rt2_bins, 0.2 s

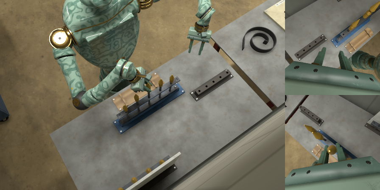R 455 3 289, 33 39 -86, 76 -65 0, 23. L 419 323 289, 32 -37 -87, -77 -64 -1, 42. Base. Camera 868 -253 1394, -33 17 -93, 55 83 -4

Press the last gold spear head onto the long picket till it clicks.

0 128 128 128 128 128 128 255 128 128 128 128 128 128 157 128 128 128
